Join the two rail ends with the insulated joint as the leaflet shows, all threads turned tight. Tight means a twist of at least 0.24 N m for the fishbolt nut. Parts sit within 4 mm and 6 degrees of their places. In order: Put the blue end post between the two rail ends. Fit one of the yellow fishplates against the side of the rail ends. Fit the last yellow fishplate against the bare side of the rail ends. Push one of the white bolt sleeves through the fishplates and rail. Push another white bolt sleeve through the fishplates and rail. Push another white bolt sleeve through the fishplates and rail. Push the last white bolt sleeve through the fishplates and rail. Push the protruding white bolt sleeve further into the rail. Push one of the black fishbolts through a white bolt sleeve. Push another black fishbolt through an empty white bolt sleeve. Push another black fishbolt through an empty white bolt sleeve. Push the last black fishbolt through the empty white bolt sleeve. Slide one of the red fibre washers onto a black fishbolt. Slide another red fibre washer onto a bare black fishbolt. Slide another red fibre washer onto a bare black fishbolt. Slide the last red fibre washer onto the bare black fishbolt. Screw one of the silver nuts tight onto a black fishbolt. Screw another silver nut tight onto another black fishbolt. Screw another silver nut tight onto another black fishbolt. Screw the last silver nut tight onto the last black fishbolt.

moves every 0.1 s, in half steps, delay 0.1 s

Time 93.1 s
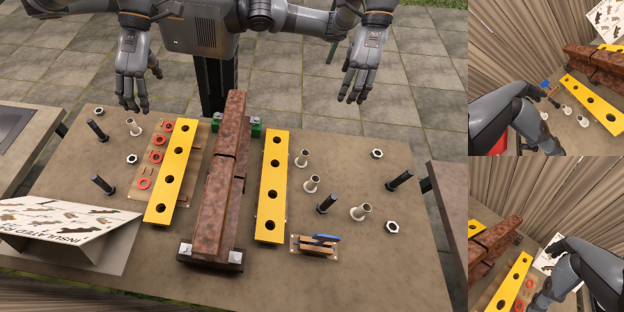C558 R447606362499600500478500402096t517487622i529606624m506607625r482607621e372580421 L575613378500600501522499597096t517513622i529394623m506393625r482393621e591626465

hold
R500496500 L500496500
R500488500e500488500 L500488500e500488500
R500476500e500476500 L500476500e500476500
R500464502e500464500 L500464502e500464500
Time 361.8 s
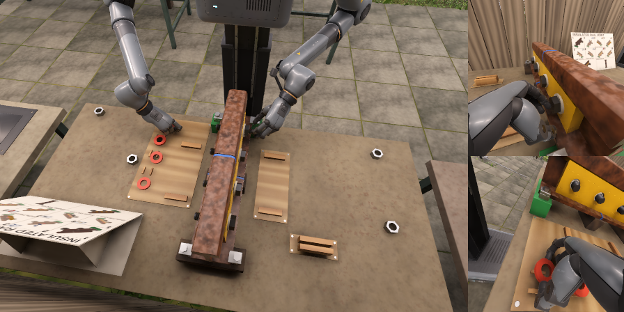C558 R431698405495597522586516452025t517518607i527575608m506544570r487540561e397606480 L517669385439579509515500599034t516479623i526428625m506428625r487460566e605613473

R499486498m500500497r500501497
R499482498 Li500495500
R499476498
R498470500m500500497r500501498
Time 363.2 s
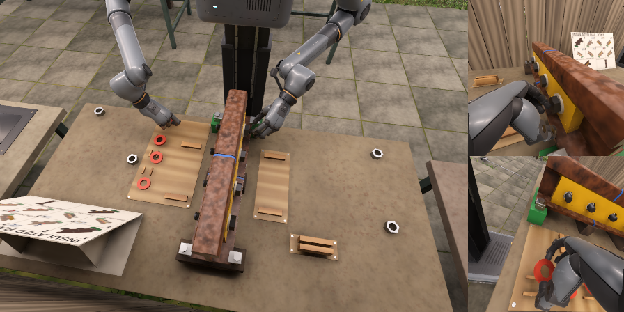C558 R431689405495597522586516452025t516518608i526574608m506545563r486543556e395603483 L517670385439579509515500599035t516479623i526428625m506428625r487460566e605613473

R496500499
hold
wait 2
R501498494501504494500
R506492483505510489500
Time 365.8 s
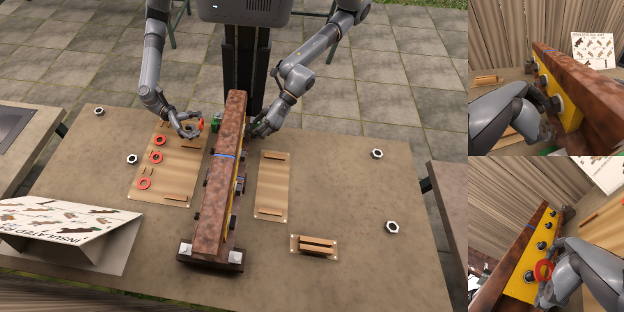C558 R472671387600500498498517401025t517518608i526574608m506545563r486543556e426625489 L517670385439579509515500599034t516479623i526428625m506428625r487460566e605613473

hold
hold
R511500499500498498500
R526498496
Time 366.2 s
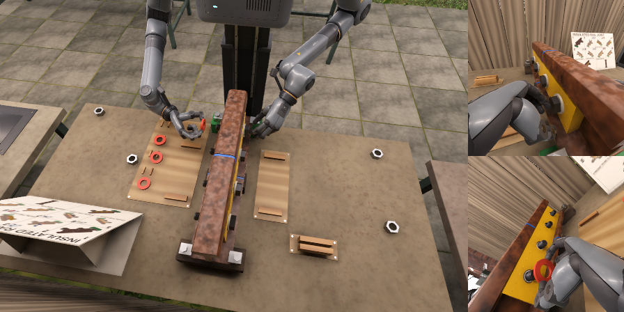C558 R473671387600500498498517401025t517518608i526574608m506545563r486543556e426625489 L517670385439579509515500599034t516479623i526428625m506428625r487460566e605613473

R537498493500498500500
R539498493
R533500494
R526500496
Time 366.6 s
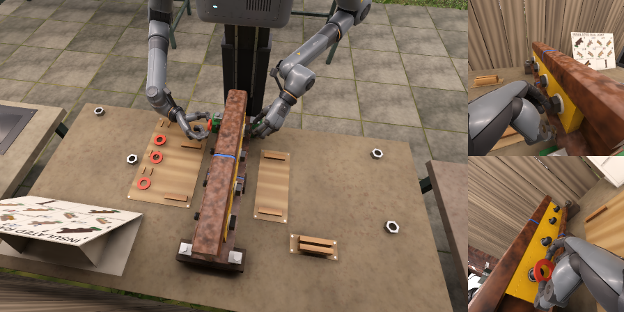C558 R480671385600500499499517401025t517518608i526574608m506545563r486543556e427626488 L517670385439579509515500599034t516479623i526428625m506428625r487460566e605613473

R517500498i500497500
R511500499
hold
hold
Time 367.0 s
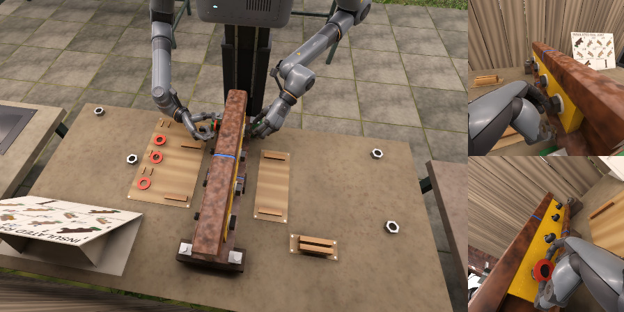C558 R484671385600500499499517401025t517518608i527575609m506545563r486543556e429627487 L517670385439579509515500599034t516479623i526428625m506428625r487460566e605613473

hold
R502500499
R506500500
R509500498
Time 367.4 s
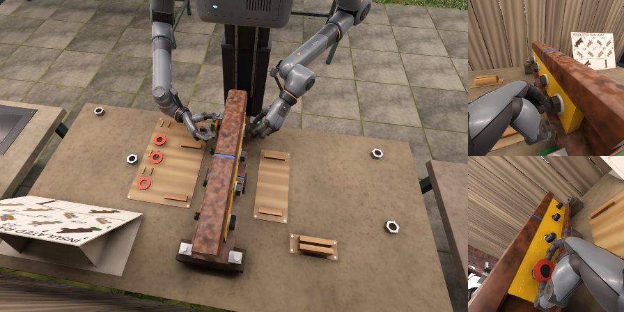C558 R485671385600500499499517401025t517518608i527575609m506545563r486543556e429627487 L517670385439579509515500599034t516479623i526428625m506428625r487460566e605613473

R511500497
R515500498
R515500498
R511502499 Li500496500
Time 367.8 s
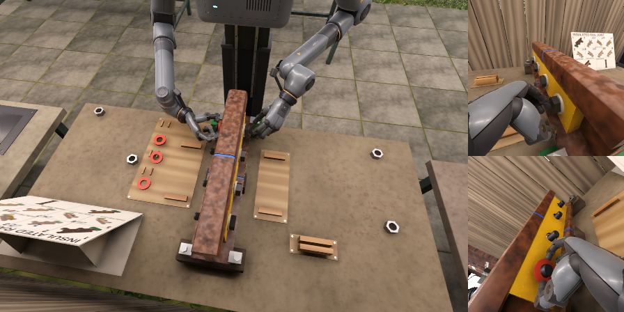C558 R488671384600500499499517401025t517518608i527575609m506545563r486543556e430627487 L517670385439579509515500599034t516479623i526428625m506428625r487460566e605613473

R507500498
R502500499
R500500500
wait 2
Li500497501
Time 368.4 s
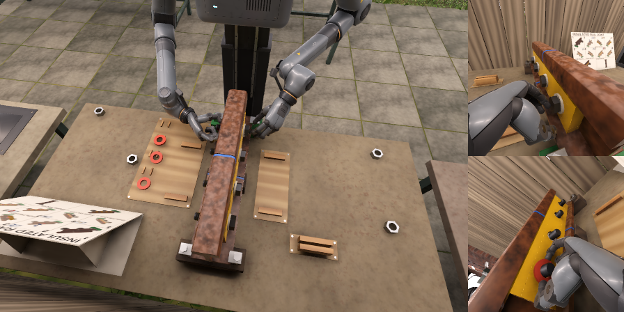C558 R489671384600500499499517401025t517518608i527575609m506545563r486543556e430627487 L517670385439579509515500599034t516479623i526428624m506428625r487460566e605613473

hold
R500500500
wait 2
Rt500502500i500498500
Rt500501500i500499500
Rt500499500i500501500
Rt500498500i500502500
Rt500497500i500503500
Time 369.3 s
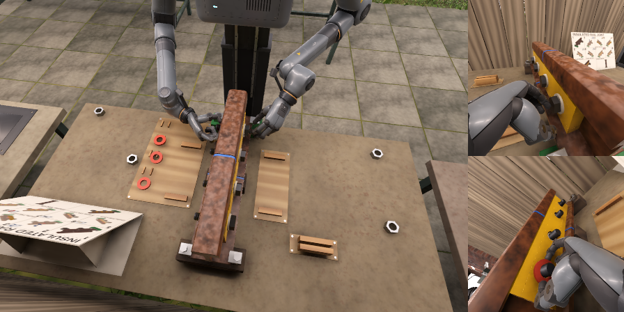C558 R489671384600500499499517401026t517518608i527575609m506545563r486543556e430627487 L517670385439579509515500599034t516479623i526428625m506428625r487460566e605613473

Rt500497501i500504502
Rt500494505i500506506m500499504r500498504
R500500500i500507507m500498507r500497506
Ri500509508m500499508r500498508
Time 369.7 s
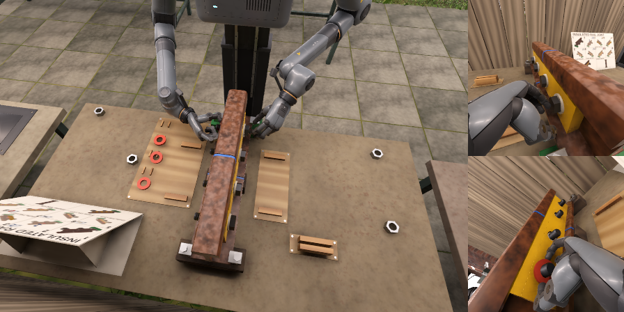C558 R489671384600500499499517401030t517514609i527576610m506545564r486543557e430627487 L517670385439579509515500599034t516479623i526428625m506428625r487460566e605613473

Rt500498502i501513507m500500507
Rt500499502i501514506m500501505r500500505
Ri501515505
R506498500i501516504m500500502
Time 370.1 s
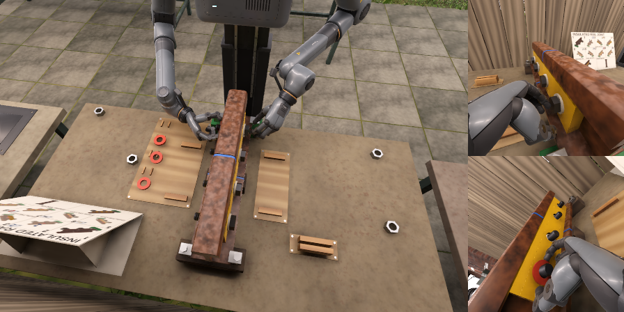C558 R488671384600499498498517401035t517509614i527577616m506544573r487540565e431627488 L517670385440579509515500599034t516479623i526428625m506428625r487460566e605613473

R494498500i501517503
R477496502i501516501
R453496505 Li500497501
R436496508500498508500i500496498e464482505
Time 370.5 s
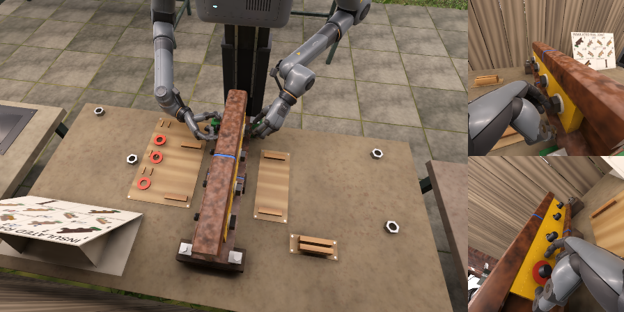C558 R484670385600499499499517401043t517510615i528594619m506544575r487540566e428626488 L517670385439579509515500599035t516479623i526428625m506428625r487460566e604613473

R434496508501498519500i499490498
R434494506502500533500i499490498
R433494506504502549500
R427494504504504559500i500497499
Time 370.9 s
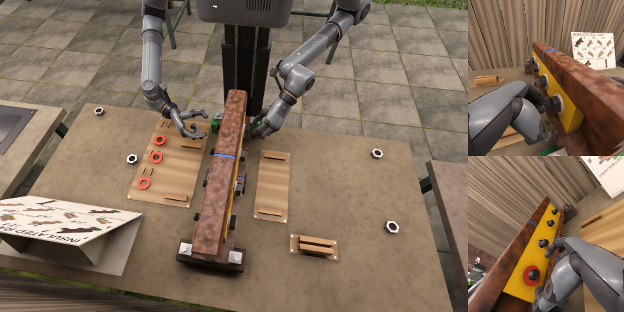C558 R472670386599514499497518402039t517510615i527586617m506544575r487540566e420621490 L517670385439579509515500599035t516479623i526428625m506428625r487460566e605613473

R425494504503504563500e432432518
R425498504502502565500e456444520
R425504504502502566500e490470522
R423514501502504566500
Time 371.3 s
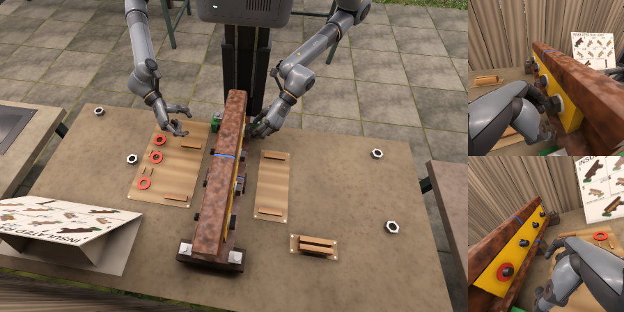C558 R455671387583556498487516402037t517510615i527583616m506544575r487540566e407608495 L517670385439579509515500599035t516479623i526428625m506428625r487460566e605613473

R423526503504506567500
R422536505504506567500 Li500498500
R423544503504504567500
R429548505505504563500
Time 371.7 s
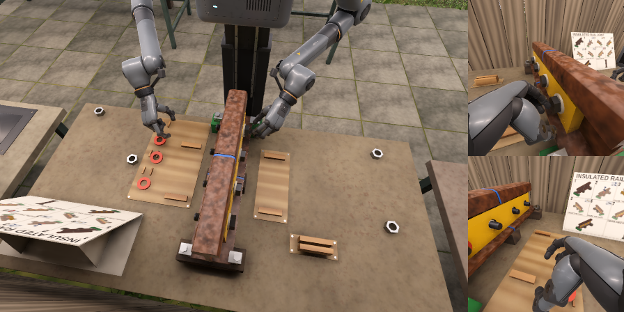C558 R436677388541591498477508403037t517510615i527583616m506544575r487540566e416611500 L517670385439579509515500599035t516479623i526428625m506428625r487460566e605613473

R435546504504504557500 Li500498500
R450538504503504546500
R466528504502502532500
R481518503502502517500
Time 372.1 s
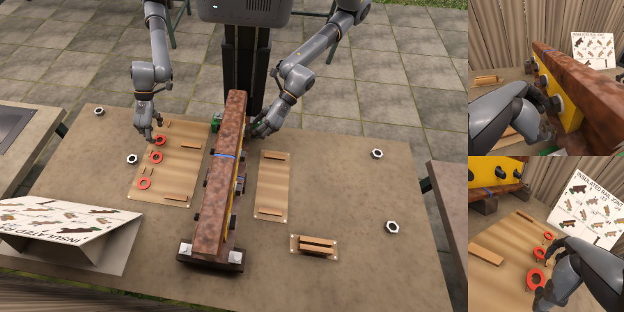C558 R423685388507600499474501404037t517510615i527583616m506544575r487540566e423616499 L517670385439579509515500599035t516479623i526428625m506428625r487460566e605613473

hold
hold
hold
R508512500502500500500
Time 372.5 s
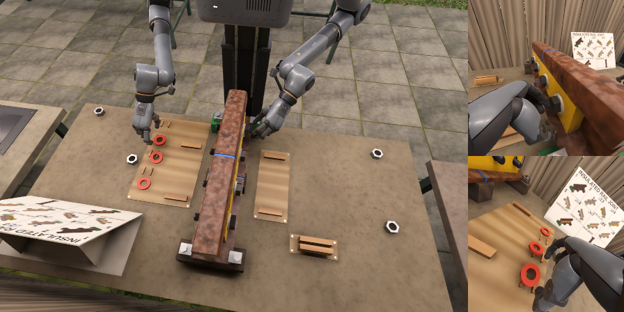C558 R421687389500600500473500404037t517510615i527583616m506544575r487540566e426618499 L517670385439579509515500599035t516479623i526428625m506428625r487460566e605613473

R515522500502500499500 Li500499500
R515530500502500499500
R509534498
R504532499
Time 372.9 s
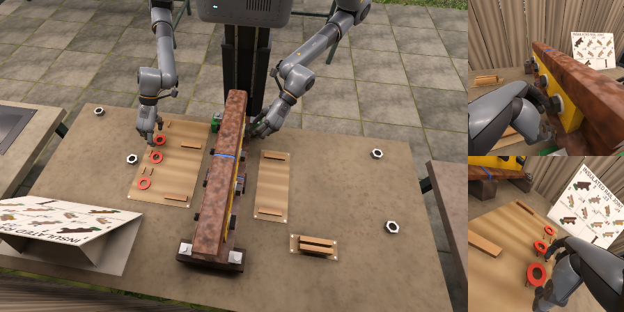C558 R423691389500600501473501404037t517510615i527583616m506544575r487540566e428620498 L517670385439579509515500599035t516479623i526428624m506428625r487460566e605613473

R500522500
R500512502
Li500499501
hold
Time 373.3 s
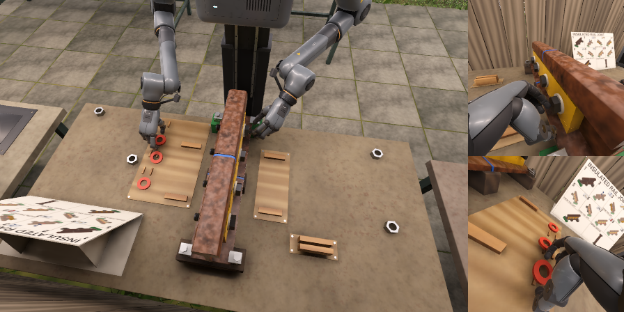C558 R424696388500600501473501404037t517510615i527583616m506544575r487540566e430621497 L517670385439579509515500599035t516479623i526428624m506428625r487460566e605613473

R498500500
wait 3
R496500499
hold
hold
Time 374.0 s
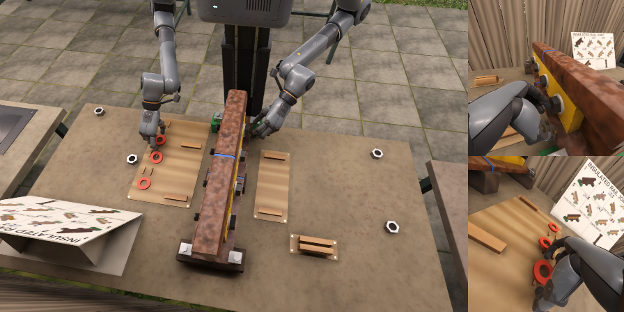C558 R424696388500600501473501404037t517510615i527583616m506544575r487540566e429621496 L517670385439579509515500599034t516479623i526428625m506428625r487460566e605613473

hold
R500504502t500505493i500495493
R500506502
R498508500i500496494 Li500498500
R498508500t500504498i500496499
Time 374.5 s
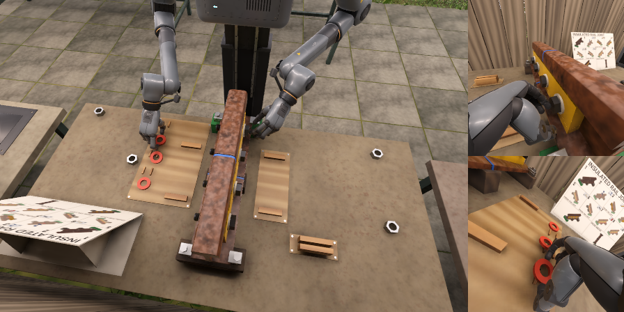C558 R424697388500600501473501404030t517514609i527578610m506544575r487540566e430621497 L517670385439579509515500599034t516479623i526428625m506428625r487460566e605613473

R498506500t500505500i499495500
R498506500t500505500
Rt500502500i500499499 Li500499500
Rt501504499i500497498m500500497r500500497
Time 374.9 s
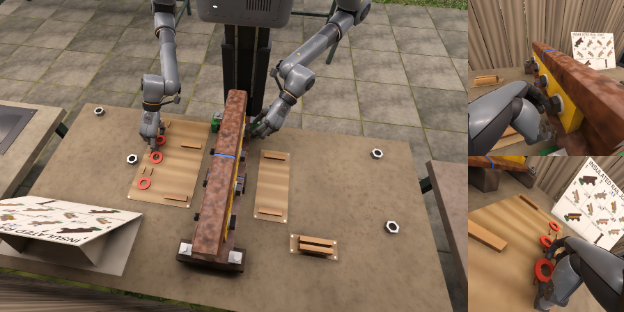C558 R424697388500600501473501404027t517516608i527576609m506544575r487540566e430622496 L517670385439579509515500599035t516479623i526428625m506428625r487460566e605613473

hold
Rt501505499i500495499m500500497r500500497
Rm500500497r500500497
Rm500500497r500500497
R498498501m500500497
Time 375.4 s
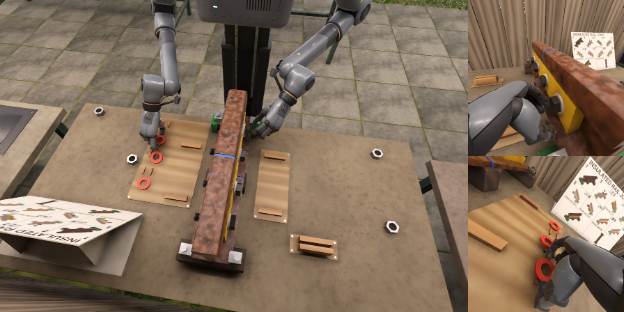C558 R424698388500600501473501404026t517517607i527576608m506544571r487540563e430622496 L517670385439579509515500599035t516479623i526428624m506428625r487460566e605613473

R498492501m500500497r500500497
R500486500
R500480500m500500497r500501497
R500474500
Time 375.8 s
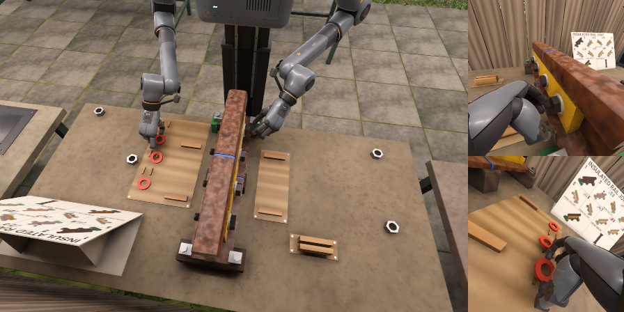C558 R424696388500600502473501404026t517517607i527576609m506544567r487540559e430621497 L517670385439579509515500599034t516479623i526428624m506428625r487460566e605613473

R498470500m500500497
R498470500m500501498r500501499
R500474500
R500484500
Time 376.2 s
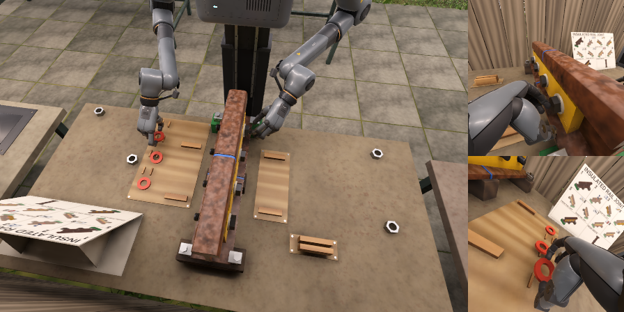C558 R424689388500600501473501404026t517517607i527576609m506544564r487542557e428620498 L517670385439579509515500599034t516479623i526428624m506428625r487460566e605613473

hold
hold
hold
R497496497500502492500 L506494500
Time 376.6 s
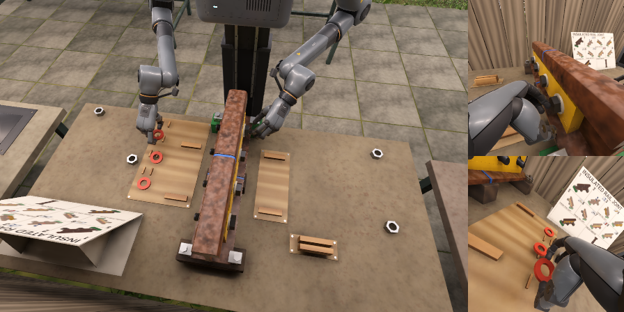C558 R424688388500600501473501404027t517517607i527576609m506545564r487542557e428619498 L517670385439579509515500599034t516479623i526428624m506428625r487460566e605613473

R498488493501502482500 L517490496
R498476483500504467500 L527488482i500500501
R502466476500508452500 L529486466i500501500
R505460470500510442500 L517490451
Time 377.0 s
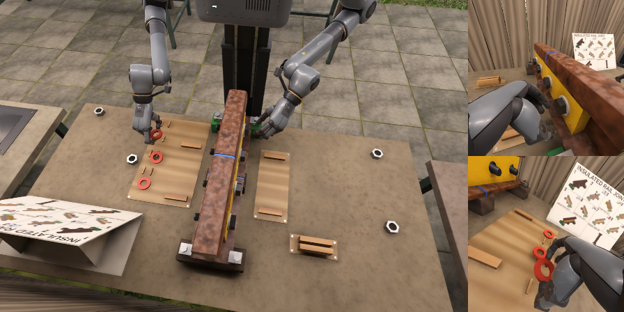C558 R424685386518598501471506405027t517517607i527576609m506545564r487542557e423618497 L521668383439579510516500599035t516479623i526427625m506428625r487460566e608611471

R510460468500510436500 L503498439e513518439
R519464466501508432500 L493502424e502530426
R532468465501510430500 L486504416e496534420
R547474462501510430500 L486502426e490530433
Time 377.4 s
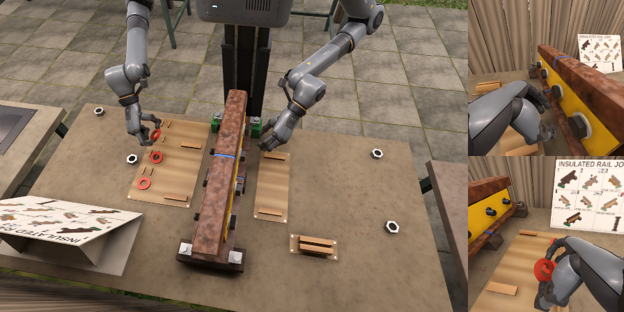C558 R429676379561580499471521407027t517517607i527576609m506545564r487542557e411614491 L521667368439579510516500599034t516479623i526428625m506428625r487460566e612614458

R560482460499512430500 L487504447e488522451
R576490460499512432500 L478506474e480522474
R588498461500510434500 L471508493e473524491
R590502461501508440500 L471506501e475522500
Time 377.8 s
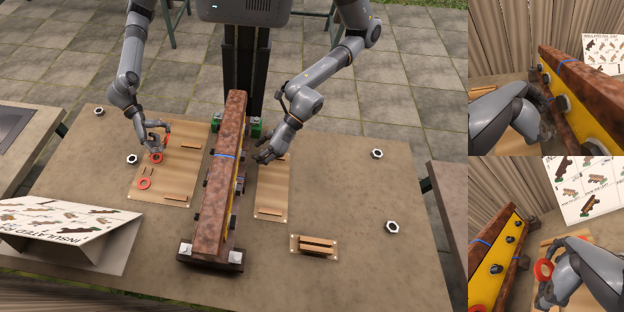C558 R447671369593535492478536409027t517517607i527576609m506545564r487542557e414622482 L516669359439579510516500599034t516479623i526428625m506428625r487460566e607621446

R587504465500508444500 L479504503e481516503
R578506470499508456500 L489502501e491508504
R564506477500506469500 Le498502501
R547506487500504484500
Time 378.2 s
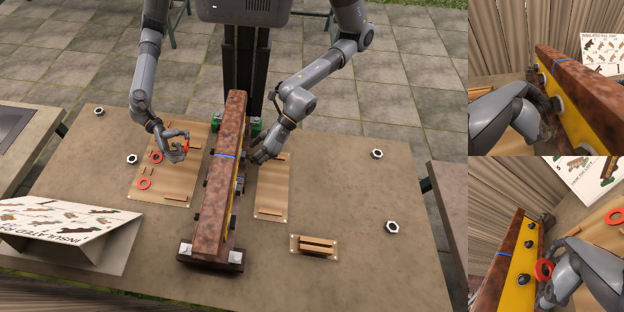C558 R464671362599502487487542410027t517517607i527576609m506545564r487542557e425630475 L513669359439579510516500599034t516479623i526428625m506428625r487460566e605623447

R533506494501502494500
R517504498
R504500499500500500500
R500500500
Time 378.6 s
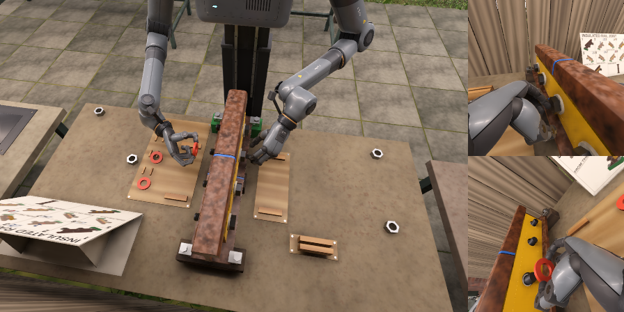C558 R468672361599499486488542410027t517517607i527576609m506545564r487542557e427631475 L513669359439579510516500599034t516479623i526428625m506428625r487460566e605623447

hold
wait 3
R502500500
hold
hold
